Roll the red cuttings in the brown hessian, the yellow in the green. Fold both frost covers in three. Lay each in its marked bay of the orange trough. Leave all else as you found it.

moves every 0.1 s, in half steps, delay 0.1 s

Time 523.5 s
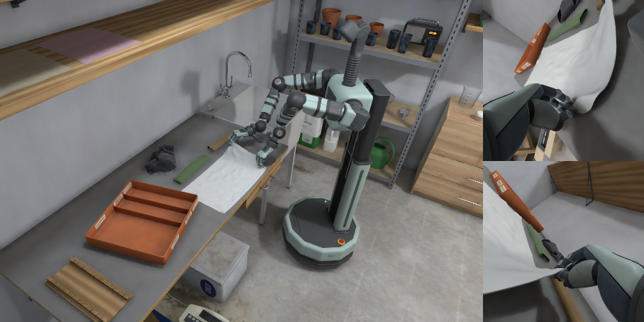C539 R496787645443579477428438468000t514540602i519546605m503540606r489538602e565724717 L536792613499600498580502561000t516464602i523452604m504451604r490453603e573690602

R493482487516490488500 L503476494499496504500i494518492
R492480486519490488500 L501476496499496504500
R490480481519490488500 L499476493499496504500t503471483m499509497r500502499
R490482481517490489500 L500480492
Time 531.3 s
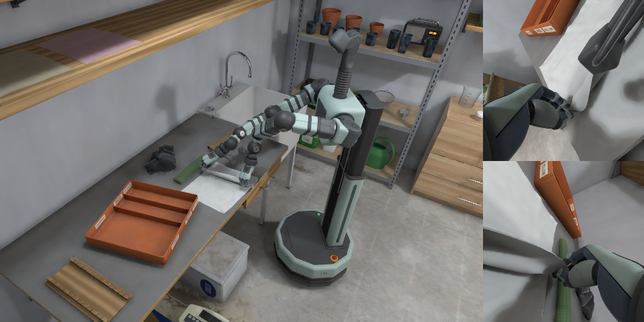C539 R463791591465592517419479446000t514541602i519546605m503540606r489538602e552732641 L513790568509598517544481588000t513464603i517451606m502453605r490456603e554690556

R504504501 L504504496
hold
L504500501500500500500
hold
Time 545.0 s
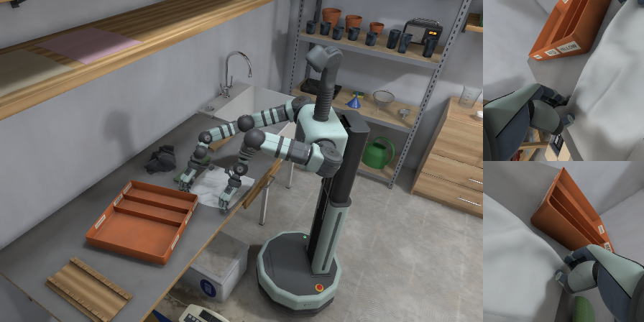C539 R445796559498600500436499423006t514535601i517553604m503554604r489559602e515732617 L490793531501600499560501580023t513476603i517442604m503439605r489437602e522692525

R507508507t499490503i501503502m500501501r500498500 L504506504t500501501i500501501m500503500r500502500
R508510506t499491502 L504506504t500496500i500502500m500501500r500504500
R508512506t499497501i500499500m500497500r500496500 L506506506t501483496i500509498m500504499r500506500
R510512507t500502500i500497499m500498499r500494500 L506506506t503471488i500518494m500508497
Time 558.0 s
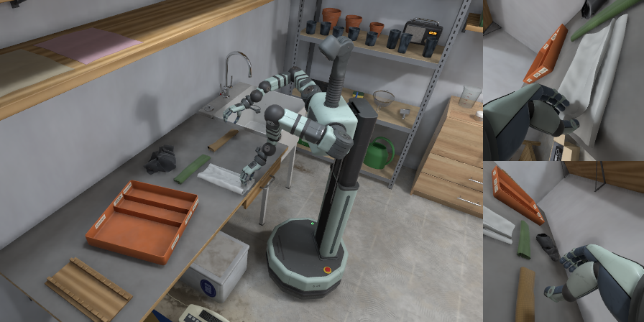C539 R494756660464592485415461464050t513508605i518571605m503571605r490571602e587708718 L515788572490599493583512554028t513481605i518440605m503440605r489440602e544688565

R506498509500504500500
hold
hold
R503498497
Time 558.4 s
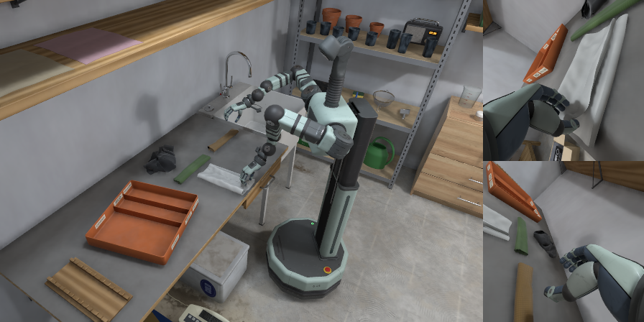C539 R495756662464592485414461467050t513508605i518571605m503571605r490571602e590706719 L515788572490599493583512554028t513481605i518440605m503440605r489440602e544688565

hold
R500498492500498500500t500501500i500499500m500499500r500499500
R495500477501496499500 L501494499
R489502463503492494500r500498500 L501492499
R485502453503490492500t500508500i500496500m500498500r500496500 L501490499m500501500
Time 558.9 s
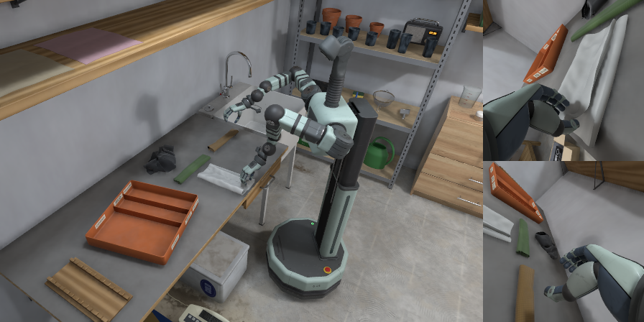C539 R494756659465592485415462465048t513509605i518570605m503570605r490570602e588707718 L515787572490599493583512554028t513481605i518440605m503440605r489440602e544687565

R482504445503490492500t500502500i500498500r500498500 L501488499
R481506440504488493500t500504500i500497500r500496500 L503488497i500501500r500501500
R481508437504486493500t501512498i500492499m500495499e435538471 L503488497
R481508437503488492500t500501500i500498500m500498500r500499500e435534468 L503488497t500499500
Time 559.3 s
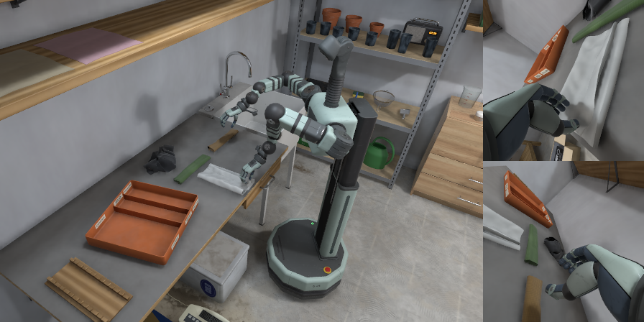C539 R490758647472595485416468456042t513513605i518567605m503568605r490567602e576713715 L515785572490599493584512554028t513481605i518441605m503441605r489440602e544685564

R481510440504488490500t500501500i500498500m500496500r500498500e436530462 L501490499
R478508440504486493500t500502500i500498500m500498500r500497500 L501490499
R480510439506486494500t499500500i500499500m500499500r500498500 L501490499
R480510439506488494500t500501500r500497500 L504492499
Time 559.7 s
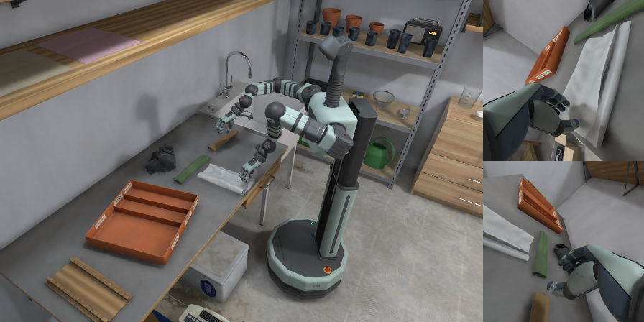C539 R485761633480597485420475446032t513518604i518562605m504564605r490564602e560721705 L515783572490599493583512554027t513480605i518441605m503441605r489441602e545683564

R480510439506488494500t500508499i500495500m500497500r500497500 L504492499i500501500m500501500r500501500
R480512439506486494500t500501500i500499500m500498500r500499500 L503494497t500499499i500499500m500500501r501500500
R478514437507486496500t500501500i500497500m500495500r500497500 L499494496501498499500t500497499i500501500m500500501r500501500
R476516435507486496500t500503500i500498500m500498500r500496500e449512438 L496494493t500499500i500499500m500501500
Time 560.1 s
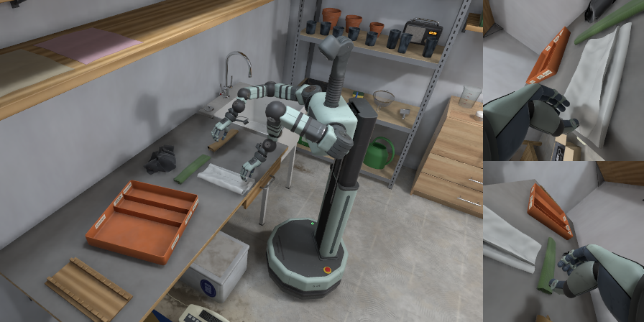C539 R480764620486598488425481437027t513521604i518560605m504562605r490561602e548722694 L515782572490599494583512554025t513479604i518441605m503441606r490441602e545682563

R474516430507484496500t501513497i500492499m500496499e450508434 L490494487501496499500i499500500r500502500
R474518430507484496500t500501500i500498500m500498500r500498500e453506429 L488494481501494499500t500494499i500503500m500503499r500502500
R474518433507486496500t500500501i500499500m500499500r500498500 L483494477503492497500t500499500i500501500r500501500
R476520435507486496500t500504499i500497499m500498499r500497500 L481494474503490497500t500498500m500501500r500502500
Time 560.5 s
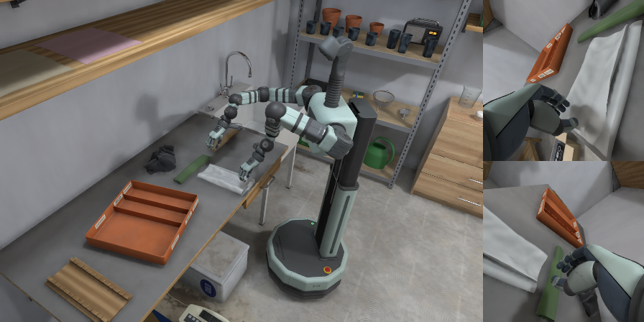C539 R474768607490599492431487429017t513527603i518555605m504558605r490558602e540723683 L512781570492600494582510557021t513476604i517442605m503443605r490443602e545681560

R476522435506484497500t500497501i500500501m500499500r500499500 L476496470501490496500t500492498i500505499m500503499
R474522433506484497500t500498500i500501500m500499500r500498500 L474496467503488494500t499500500i500501500m500501500
R474522433507484496500t500506498i500497499m500498500r500498500 L472496466503488494500t500501500i500502500r500502500
R474524433507484496500t500499501i500499500m500500501 L471496464503488494500t500496499i500502500m500501500r500503500
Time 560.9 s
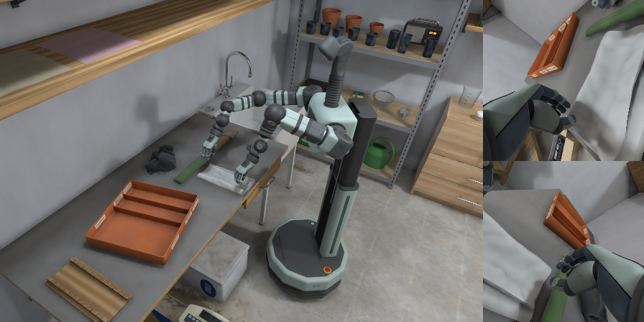C539 R468773593494600495440493420019t513525604i518555605m504557605r490555602e532722667 L507780563496600496577506564015t513473604i518445605m503445605r490445602e543680554

R475526437506486497500t500500501i500497501m500497501r500498500 L471496464504486496500t500501501i500500501r500501500
R478524440504486496500t500498502m500496501r500498500 L472498466504486496500i500501500m500501500r500502500
R481520452506488497500t500499500i500499500m500497500 L478498471501490496500t501494498i500505498m500503499
R489516466504492499500t501509498i500495499m500497499 L485498479500492497500t500500501i500502500m500501501
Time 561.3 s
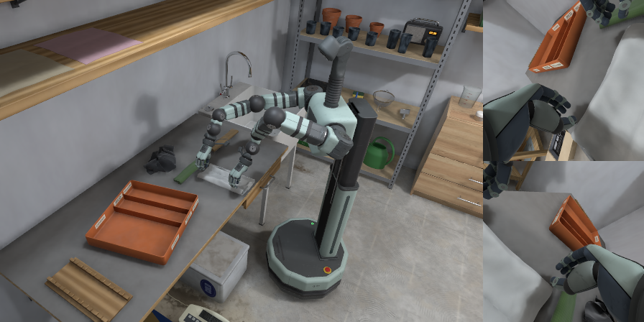C539 R463779579498600499450498414014t513526605i518552606m504554606r490553602e528717644 L500779556500600499570501571016t513474604i518446605m503446605r490447602e542680547

R493510479501496499500t500501500i500499500m500498500e520486394 L490498484501494499500t500497499i500501500m500500501
R497500491501498501500e517494431 L496498493t501489496i500506498m500502499
R501492501e506498475 Lt500502500i500501500m500501500
Re501502496 L501498501m500501500
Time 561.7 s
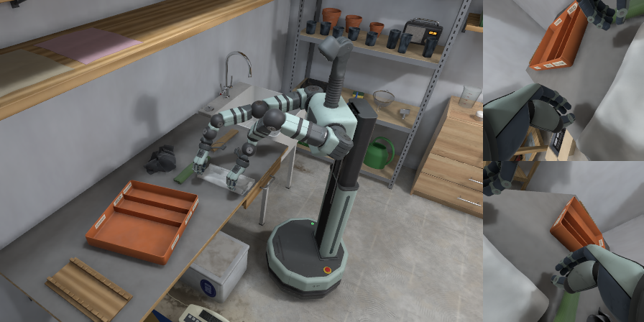C539 R460781575498600501453500412010t513529604i518551605m504552606r490552602e531714623 L498779553501600500568499573004t513466602i518451604m503448605r490448602e542680544

hold
Rt500499500
hold
hold
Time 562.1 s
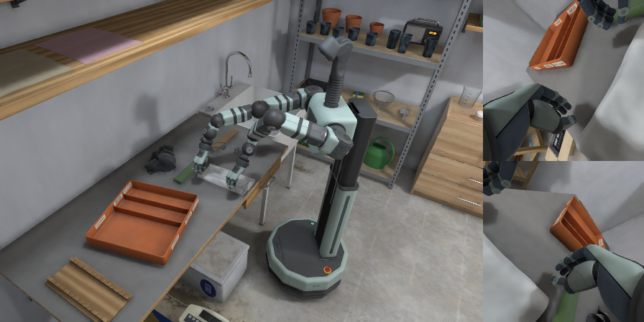C539 R460781575498600501453500412012t513527605i518551606m504552606r490552602e532714622 L498779553501600500568499573012t513473604i518449605m503448605r490448602e542680544

B498497500
B491488500
B482475500
B476465499
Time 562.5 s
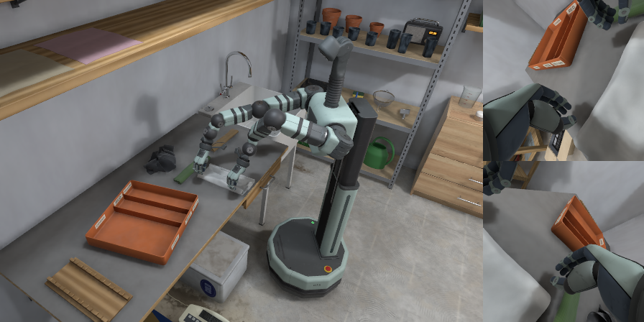C539 R462781579498600502453501412012t513527605i518551606m504552606r490552602e535714628 L500780557502600500568499573012t513473604i518449605m503448605r490448602e545680550

B475464499
B479471499
B489484500
hold
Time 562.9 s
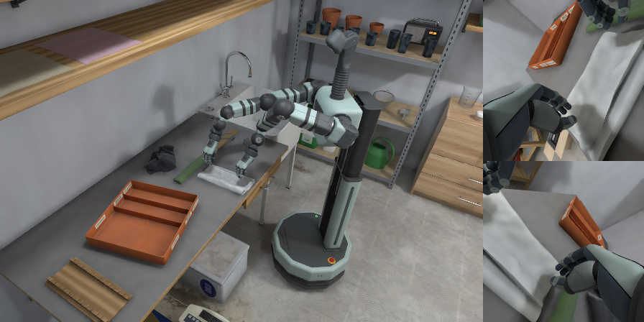C539 R472780597497600500452499412012t513527605i518551606m504552606r490552602e542714641 L510778574501600498568501573012t513473604i518449605m503448605r490448602e553680563

hold
hold
hold
hold
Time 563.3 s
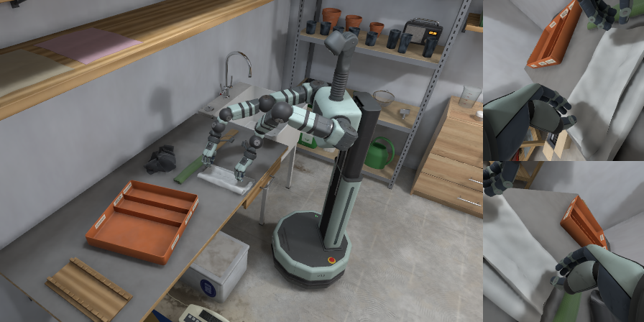C539 R470781592498600502453501412012t513527605i518551606m504552606r490552602e542714640 L507780570502600500568499573012t513473604i518449605m503448605r490448602e552680562

hold
hold
hold
hold
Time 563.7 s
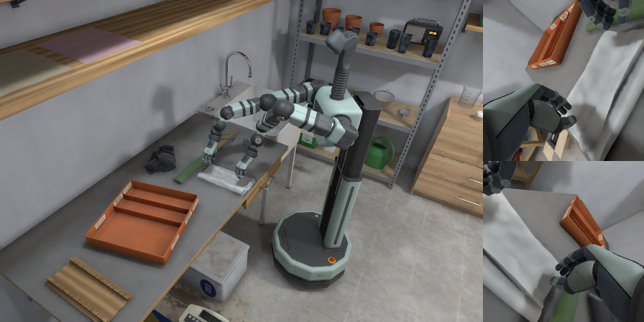C539 R471780594498600501452500412012t513527605i518551606m504552606r490552602e542714641 L508779572501600499568500573012t513473604i518449605m503448605r490448602e552680563

hold
R508502503 L504502501
R510508504 L506508503
R510516504e498512507 L504516501
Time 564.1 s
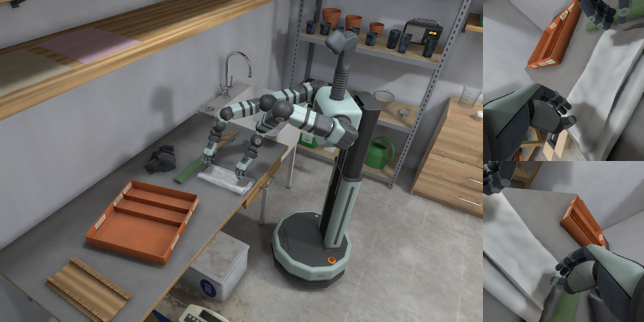C539 R471781594498600501452500412012t513527605i518551606m504552606r490552602e542714641 L508780571501600500568499573012t513473604i518449605m503448605r490448602e552680563

R508522503e498514507 L501520501
R507526502e503518500 L501522501
R508526503 L504522501
R508524503 L506522500
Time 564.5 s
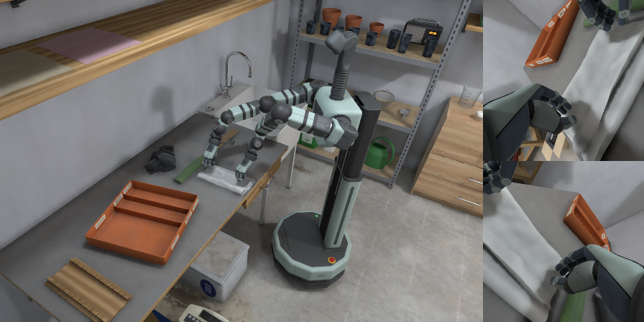C539 R471787594498600501452500412012t513527605i518551606m504552606r490552602e542717642 L508785572501600499568500573012t513473604i518449605m503448605r490448602e551684564

R508522503 L504522501
R510518502 L503518503
R508512503e501510501 L504512501
R506504503e499504504
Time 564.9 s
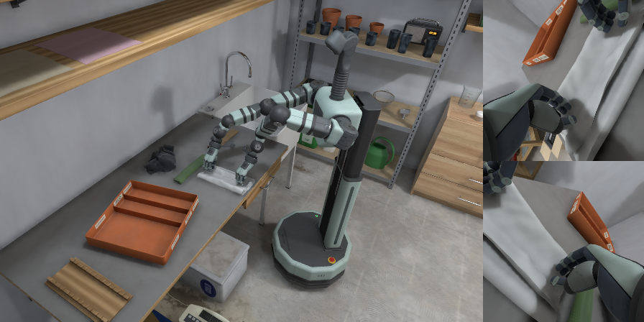C539 R471792594498600501452500412012t513527605i518551606m504552606r490552602e543720640 L509789572501600499568500573012t513473604i518449605m503448605r490448602e550688565

Re501502501 L503500500
hold
hold
hold
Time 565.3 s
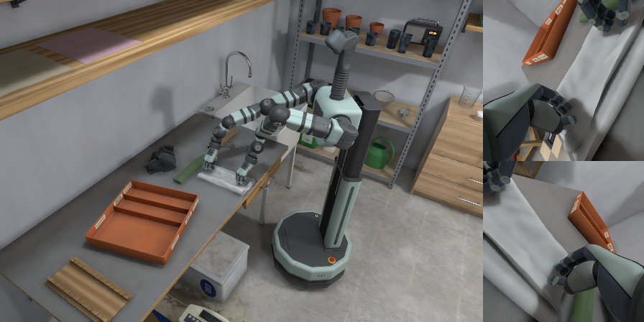C539 R471792594498600501452500412012t513527605i518551606m504552606r490552602e543720641 L509790572501600499568500573012t513473604i518449605m503448605r490448602e550688565

hold
R510502504 L503502503497500500500
R511504509e493502521 L504506504
R511506511499500499500e491500528 L506506506
R510504510e494500523 L504506507
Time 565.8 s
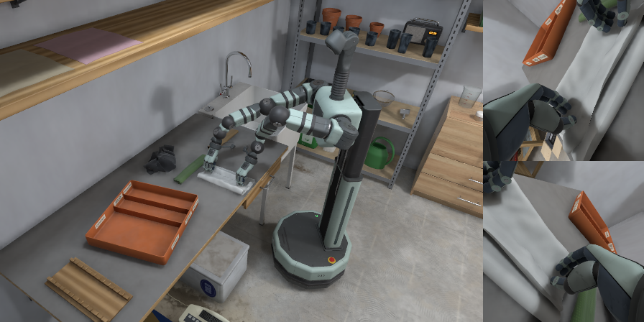C539 R472793595498600501452500412012t513527605i518551606m504552606r490552602e542720645 L509791572501600498568500573012t513473604i518449605m503448605r490448602e550689567

R510502507e498502510
Re500504500
R507498502 L504498499t500498500i500501500m500501500r500503500
Lt500493498i500503499m500502499r500506500
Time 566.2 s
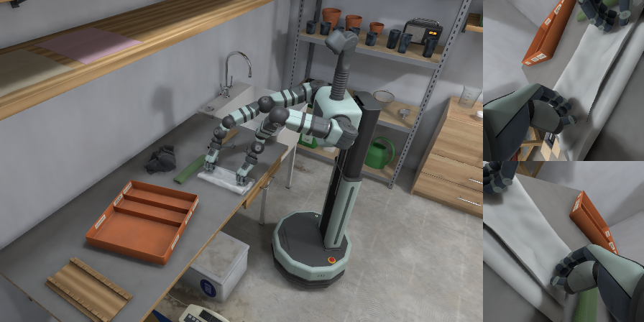C539 R472794596499600501452500412012t513527605i518551606m504552606r490552602e541720647 L509792573501600498568500573012t513473604i518449605m503448605r490448602e550690567

Lt501489497i500505498m500503499
Lt501492498i500504499
R507500502 L501500501t500505502i500497501m500499501r500496500
R506502500 L503502500
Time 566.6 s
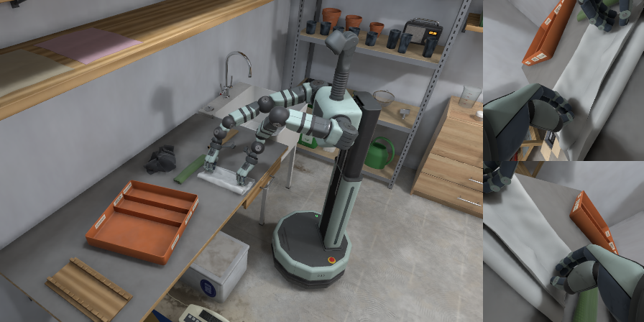C539 R472794596499600501452500412012t513527605i518551606m504552606r490552602e541720648 L510792573501600498568500573000t514465602i518453604m503451604r490453602e550690567

R506496500 L503498500t499508502m500498501r500495500
hold
hold
R507498504
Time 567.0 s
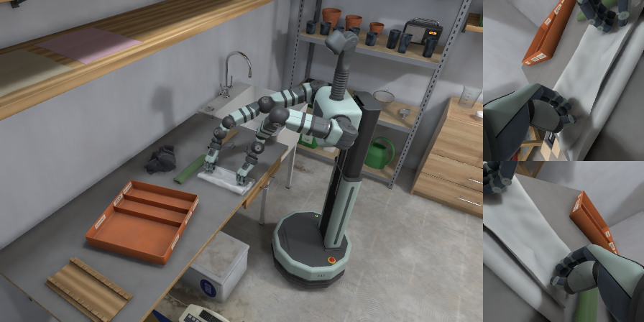C539 R472794595499600501452500412012t513527605i518551606m504552606r490552602e541720647 L509792573501600498568500573011t513472604i518449605m503449605r490448602e550690567

hold
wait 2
Lt500501500i500499500m500499500r500499500
R507498502t500498500i500503500m500503500r500502500 Lt500503500i500497500m500497500r500498500
R508500503t499500500i500501500m500500499r499500500 L506500503t500501500i500499500m500499500r500499500
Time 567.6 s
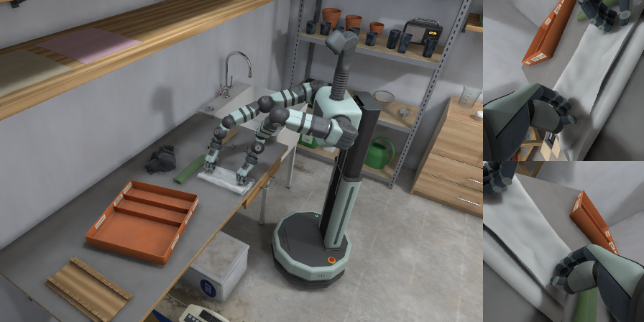C539 R472794596499600501452500412012t513527605i518551606m504552606r490552602e541720648 L510792573501600498568500573012t513473604i518449605m503449605r490448602e550690567

R508500506t500497500i500504500m500503500r500503500 L507502504t500504500i500496500m500496500r500497500
R510502507t500499500i500500499m499500500r499500500 L506502506t500501500i500499500m500499500r500499500
R508502509t500496500i500503500m500504500r500504500 L504500504t500504500i500496500m500496500r500496500
R508502509t500499500i500501500m500501500r500501500 L506500506t500502500i500499500m500499500r500499500
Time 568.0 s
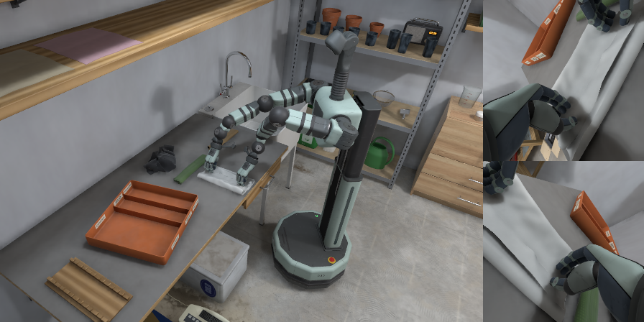C539 R473795597499600501452500412016t512525605i518554605m503554605r489554602e540720651 L510792574501600498568500573018t512476604i518445605m503445605r489445602e550690568

R510500504t500497500i500504500m500504500r501503500 L507502504t500506500i500496500m500496500r500496500
R508500506t501500500i500501500m500501500r501500500 L507502504t500504500i500499500m500499500r500499500
R508500506t500496500i500503500m500503500r500503500 L507500504t500508500i500496500m500496500r500496500
R508502506t500497500i500501500m500500499r500501500 L506500506t500506501i500499500m500499500r500499500
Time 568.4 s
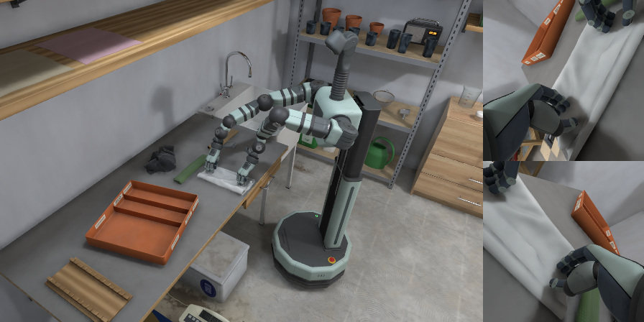C539 R474795598499600501452500412021t512523604i518556605m503557605r490556602e540720653 L511792575501600498568501573023t512478604i518443605m503442605r489442602e550691568

R508502506t500493500i500504500m500503500r500504500 L506500506t501509501i500495501m500496500r500496500
R508502509t500495500i500501500m500501500r500501500 L506500506t501506501i500497501m500498500r500498500
R508502509t501491500i500503500m500504500r500504500 L506500506t501508500i500493500m500495500r500495500
R507502507i500501500m500501500r500501500 L506500506t500504500i500497500m500499500r500499500
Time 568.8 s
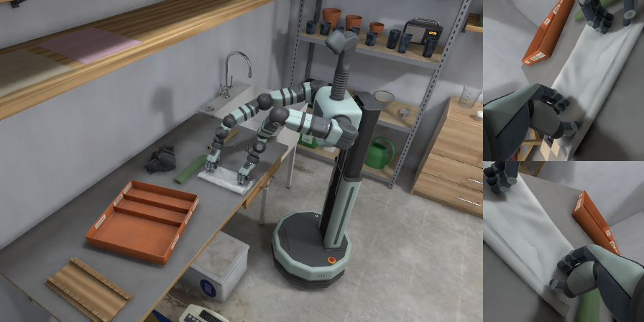C539 R475796599499600500452500412025t512521604i518559605m503559605r490559602e540720656 L512792576501600498568501573034t513486605i518439606m503439605r489439602e550691569

R507502507t501489500i500505500m500504500r500504500 L504502504t500506500i500494500m500496500r500497500
R508502506t500491501i500503500m500502500r500501500 L504500504t500504500i500495500m500498500
R508502509t500488500i500507500m500505500r500504500 L506500506t500508499i500492499m500494500r500495500
R508502509t500491501m500502500r500502500 L506500506t500505499i500495499m500497500r500498500
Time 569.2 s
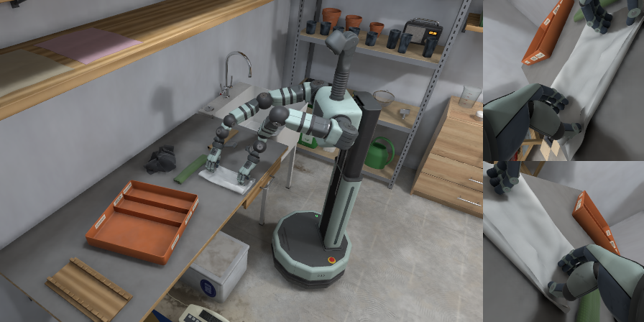C539 R475796599499600500452500412034t513515604i518562605m503562605r490562602e539720658 L512792577501600498568501573042t513489605i517434605m503436605r489435602e550691570

R507502507t500488500i500506500m500505500r500505500 L506500503t500507499i500493499m500495500r500496500
R507502507t500486500i500508500m500507500r500507500 L506500503t500508500i500491500m500493500r500494500
Rt500483499i500508500m500510500r500510500 Lt500511499m500488499r500490500
Rt500482498i500508500m500510500r500510500 Lt500506500m500488499
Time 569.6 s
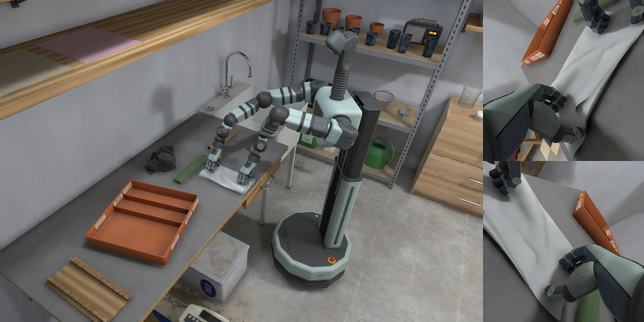C539 R476796601499600501452500412047t513508604i518569605m503567605r490567602e539720659 L513792578501600498568500573054t513496604i518426605m503431605r489431602e550691571

Rm500509500 Lt500500501i500499500m500490499
Rt500497499i500504500m500508500 Lt500497501i500501500m500494500
R504500499t500508501i500503500 Lt500496501i500501501m500501501
Rt500509502i500498500m500499500r500498500 Lt500496501i500504501r500502500
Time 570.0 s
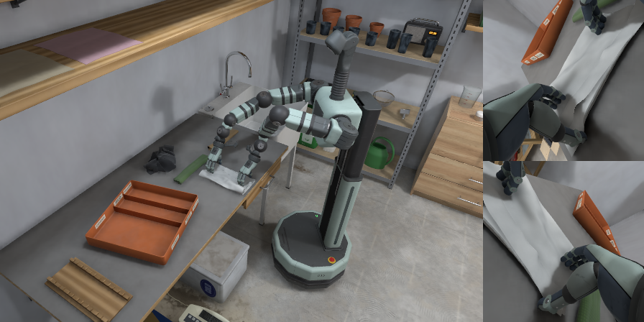C539 R476796601499600500452500412072t513491603i518576605m503576605r490577602e539720660 L513793578501600498568501573067t513500604i518422605m503419604r489423602e550691571

Rt500514502i500493500m500495500r500495500 Lt500491501i500507501m500505501r500505500
Rt500517502i500489500m500492500r500492500 L503500500t500485500i500509500m500505500
Rt500513501i500491500r500493500 Lt501481499i500512500m500506500
Rt500506500m500495500r500493500 Lt501486498i500509499m500506499r500502500
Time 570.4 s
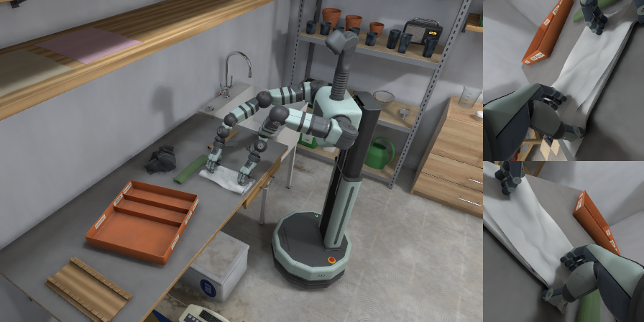C539 R476796601499600500452500412055t513505605i518572605m503574605r490572602e539720660 L513792578501600498568501573055t513492605i517427606m503422605r489427602e550691571

Rt500501499m500496500r500494500 Li500509499m500508500r500505500
Ri500497500m500496500r500494500 Lt500497499i500508499m500509500r500508500
Ri500496500m500496501r500495500 Lt499501500r500511500
Rm500496500r500496500 Lm500505500r500509500
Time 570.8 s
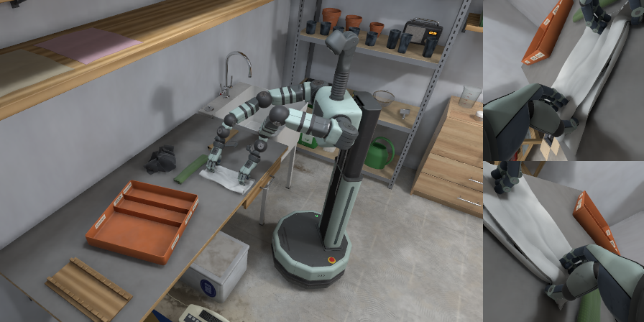C539 R476796601499600500452500412045t513510605i518568605m503568605r490564602e539720660 L513792578501600498568501573032t514478604i517437605m503431605r489432602e550691571

Rr500497500 Lt499502500r500507500
Ri500497500m500497500r500497500 Lt500502500m500502500r500504500
hold
Lt500502500
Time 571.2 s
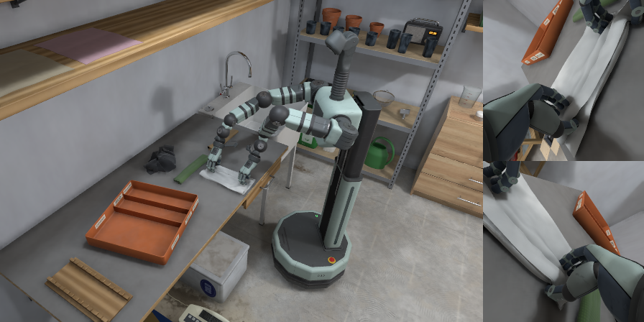C539 R476796601499600500452499412043t513510604i518566605m503565605r490560602e539720660 L513792578501600498568501573030t513480604i517440605m503436605r489442602e550691571

Rm500498500r500499500 Lr500501500
Rr500499500
Ri500498500
Rr500499500
R504496501 L501496501
R504488501 L501488501t500501500
R504478501i500498500m500499500r500499500 L501478499
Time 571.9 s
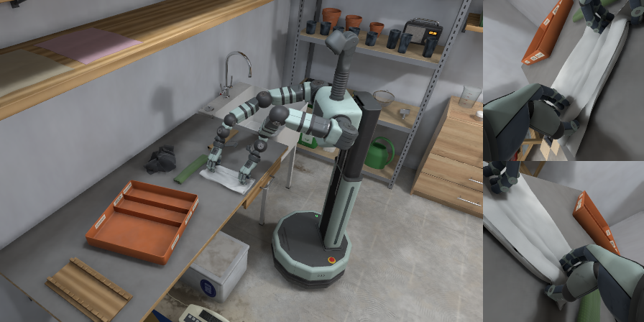C539 R476796601499600500452500412041t513510604i518564605m503563605r490558602e539719660 L513792578501600498568500573032t513482604i517440605m503436605r489443602e550691571

R504468501t500501500i500498500 L501468499
R506466500i499500500m500501500r500501500 L501466499t500502501i500498501m500499501r500498500
R504468499t500497500i500505500m500505500r500508500 L501468499501498501500t500506501i500493501m500495500r500491501
R503472500500502500500t499500500r500510500 L503476497t500504500i500494500m500498500r500491500
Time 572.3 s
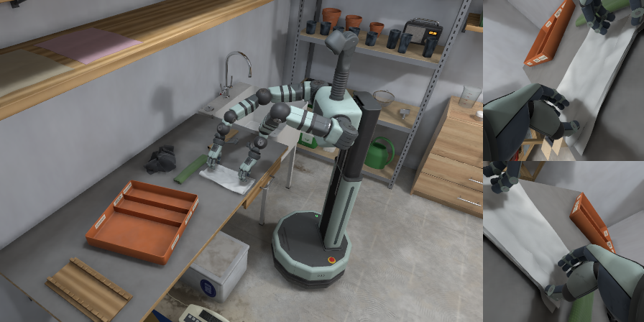C539 R476790601499600501452500412039t513511604i517562605m503563605r490558602e538715663 L513786578501600498568500573034t512484604i517439605m503436605r489442602e551685569

R503480500t500496500i500508500m500508500r500511500 L501482499501496501500t500506500i500492500m500495500r500489500
R503488500499504499500t500501500i500503500m500503500r500506500 L503488500501494501500t500501500i500498500m500501500r500496499
R503492500t500499500i500503500m500503500r500504500 L503492500t500504500i500496500m500497500r500495500
R503494500t500501500i500499500m500499500r500501500 L501496499501496501500t500502500i500499500m500499500r500498500
